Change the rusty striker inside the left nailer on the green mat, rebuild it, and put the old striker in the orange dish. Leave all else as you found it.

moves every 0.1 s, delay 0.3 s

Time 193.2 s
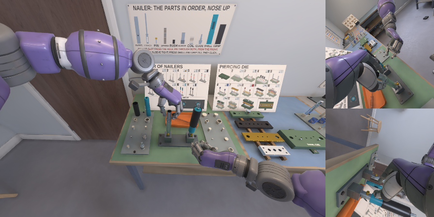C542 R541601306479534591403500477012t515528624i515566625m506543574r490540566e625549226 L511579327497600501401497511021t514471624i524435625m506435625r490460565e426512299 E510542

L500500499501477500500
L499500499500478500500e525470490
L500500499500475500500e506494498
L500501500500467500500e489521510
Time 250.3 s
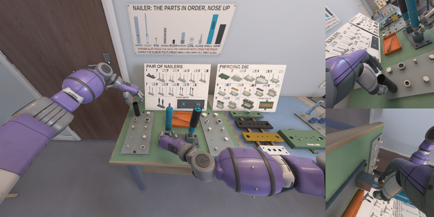C542 R511609325503534594400500503016t515525625i516569626m506543574r490540566e601563262 L464603372506600501403506477046t515484625i524423625m506423625r490460566e426554298 E510542

hold
hold
Lt500494500i500505500m500505500
hold
Li500505500m500505500
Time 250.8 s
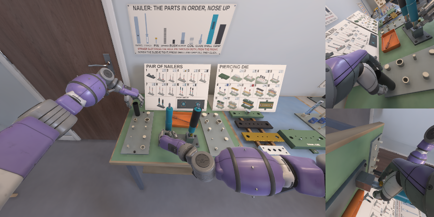C542 R511609325503534594400499503016t515525625i516569626m506543574r490540566e601563262 L464605372505600502403505477046t515484625i524423625m506423625r490460566e427555297 E510542

Lt500495500i500505500m500505500
Lt500495500i500505500m500505500
Lt500495500i500505500m500505500
Lt500499500i500505500m500501500
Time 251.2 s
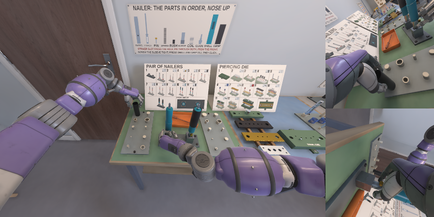C542 R511609325503534594400499503016t515525625i516569626m506543574r490540566e601563262 L464605372505600502403505477034t515478625i524429625m506428625r490460566e427555297 E510542

Lt500496499i500501500m500502499
Lt501489497i499503499m500505498r500500499
Lt501483495i499505498m500507497r500500497
L500497500t501482495i499508498m500508497
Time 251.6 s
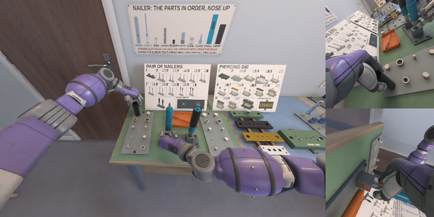C542 R511609325503534594400499503016t515525625i516569626m506543574r490540566e601563262 L464605372505600502403505477030t515477625i524433626m506430626r490460566e427555297 E510542

L500491500m500509497r500500497
L501480500t501484496r500500497
L503468498e491486501
L507459494r500500497
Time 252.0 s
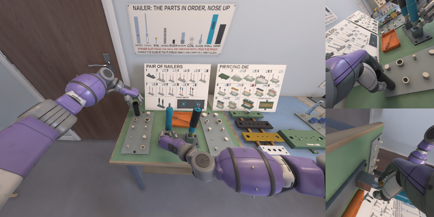C542 R511609325503534594400499503016t515525625i516569626m506543574r490540566e601563262 L464604372505600502403505477027t515474624i524433625m506431625r490460563e426555297 E510542

L514456486
L521457480r500499497
L525460476
L528462473
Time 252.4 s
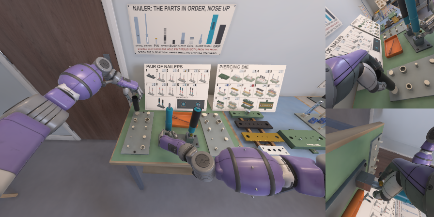C542 R511609325503534594400499503016t515525625i516569626m506543574r490540566e601563262 L466591371505600502403505477027t515474624i524433625m507431625r490460560e423551297 E510542

L529464472t502484496r500499499
L529464473
L529464473e499486503
L529463472r500499499
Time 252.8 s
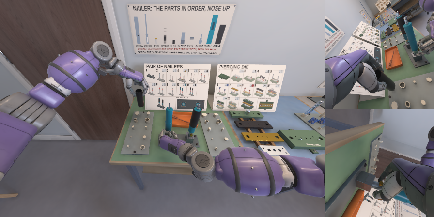C542 R511609325503534594400499503016t515525625i516569626m506543574r490540566e601563262 L478573359505600502403505477027t515474624i524433625m507431625r490459557e417547295 E510542

L528463472
L528465473
L529464473
L530463472
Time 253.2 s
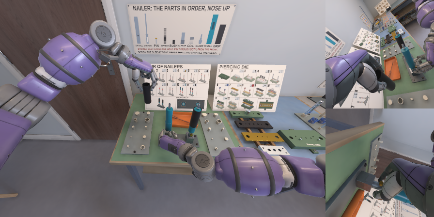C542 R511609325503534594400499503016t515525625i516569626m506543574r490540566e601563262 L488559349505600502403505477027t515474624i524433625m507431625r490458556e416543296 E510542

L529464473
L527466474
L525471476
L521484480
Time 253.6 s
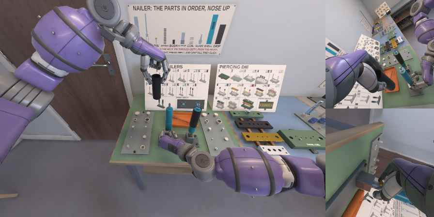C542 R511609325503534594400499503016t515525625i516569626m506543574r490540566e601563262 L502543336505600502403505477027t515474624i524433625m507431625r490457556e422535300 E510542

L515500485
L509516491e498506499
L504528497
L501529499
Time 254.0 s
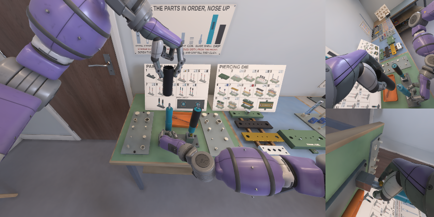C542 R511609325503534594400499503016t515525625i516569626m506543574r490540566e601563262 L510535327505600502403505477027t515474624i524433625m507431625r490457556e428531302 E510542

L500523500
L500513500
hold
hold
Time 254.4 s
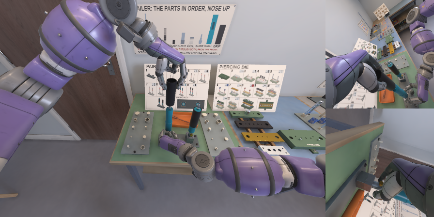C542 R511609325503534594400499503016t515525625i516569626m506543574r490540566e601563262 L512545326505600502403505477027t515474624i524433625m507431625r490457556e426536301 E510542

hold
L499500499499501500500t502477493i498512496m499512496
L498501499498500500500t503472491i498514496m499514495
L499503499t503472490i498514495
L500504500t503471490m500514495
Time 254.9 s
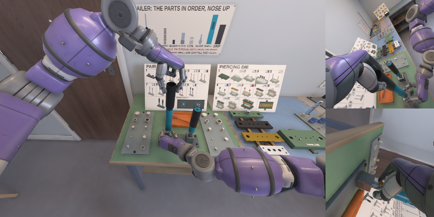C542 R511609325503534594400499503016t515525625i516569626m506543574r490540566e601563262 L512548326505600502403505477027t515474624i524433625m507431625r490457556e425538301 E510542

L500507500
L500509500
L500511500
L500511500
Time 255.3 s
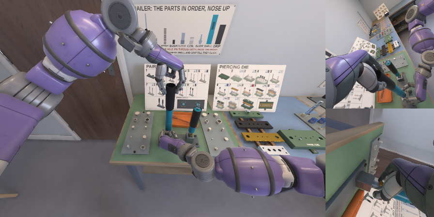C542 R511609325503534594400499503016t515525625i516569626m506543574r490540566e601563262 L511549326505600500403505477026t515474624i524434625m506431625r490457556e425538301 E510542

L500511500
L500510500
hold
hold
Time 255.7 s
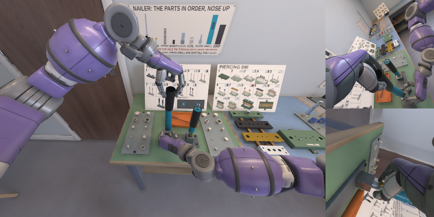C542 R511609325503534594400499503016t515525625i516569626m506543574r490540566e601563262 L511553326505600500403505477026t515474624i524434625m506432625r490457556e424541300 E510542

hold
L500500500
hold
L499500500
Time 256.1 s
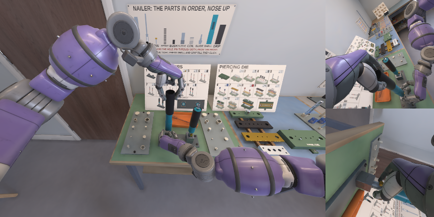C542 R511609325503534594400499503016t515525625i516569626m506543574r490540566e601563262 L511555326505600500403505477026t515474624i524434625m506432625r490457556e423542300 E510542

L499501500
L499502500
L500504500
L500505500
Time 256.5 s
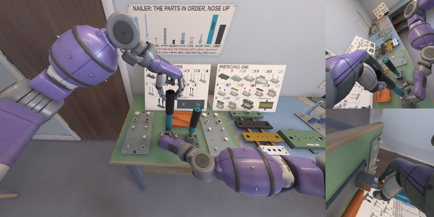C542 R511609325503534594400499503016t515525625i516569626m506543574r490540566e601563262 L511555326505600500403505477026t515474624i524434625m506432625r490457556e423542299 E510542

L500504500
hold
hold
hold
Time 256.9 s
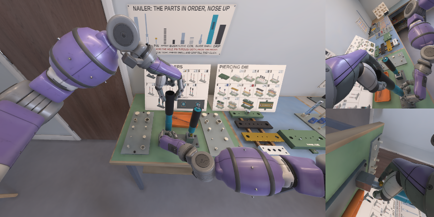C542 R511609325503534594400499503016t515525625i516569626m506543574r490540566e601563262 L511556326505600500403505477026t515474624i524434625m506432625r490457556e423543299 E510542

L500499500
L500496500
L500495500
L500497500499500500500
L501499500498500501500
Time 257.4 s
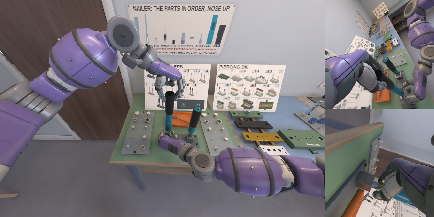C542 R511609325503534594400499503016t515525625i516569626m506543574r490540566e601563262 L511556326505600500403505477026t515474624i524434625m506432625r490457556e423542299 E510542

L501500501498500502500
hold
L501500500499500501500
hold
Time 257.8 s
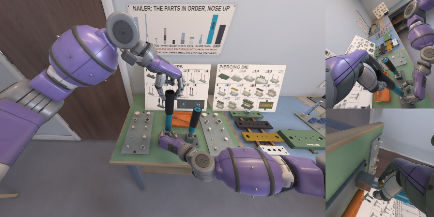C542 R511609325503534594400499503016t515525625i516569626m506543574r490540566e601563262 L511555326504600498403504477026t515474624i524434625m506432625r490457556e424541300 E510542

hold
hold
hold
hold
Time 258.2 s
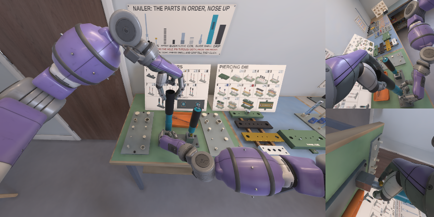C542 R511609325503534594400499503016t515525625i516569626m506543574r490540566e601563262 L511555326503600497403502477026t515474624i524434625m506432625r490457556e425541300 E510542

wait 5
L500500500501500500500
hold
L500500500502500500500
L500500500502500500500
hold
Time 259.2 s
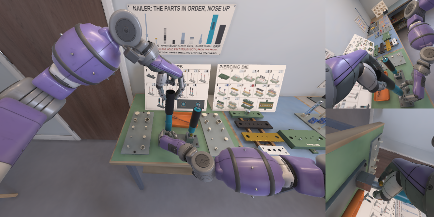C542 R511609325503534594400499503016t515525625i516569626m506543574r490540566e601563262 L511555326503600498403502477026t515474624i524434625m506432625r490457556e425541300 E510542

hold
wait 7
L500502501
L500504501
L500505500
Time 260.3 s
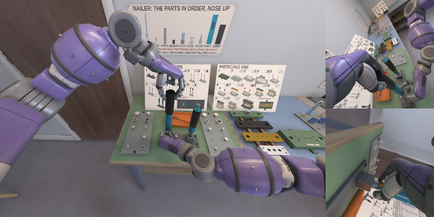C542 R511609325503534594400499503016t515525625i516569626m506543574r490540566e601563262 L511555326503600500403503477026t515474624i524434625m506432625r490457556e424541300 E510542

L500504500
hold
L500501500
hold
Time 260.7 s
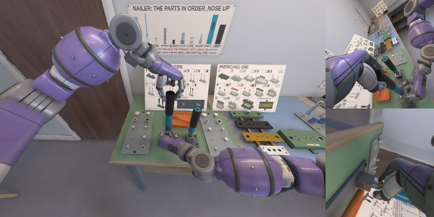C542 R511609325503534594400499503016t515525625i516569626m506543574r490540566e601563262 L511557326503600500403503477026t515474624i524434625m506432625r490457556e424542300 E510542

hold
Rt500504500i500497500 L500504500
Rt500506500i500495500 L500509500
Ri500495500 L500518500
Rt500505500i500495500 L500525500
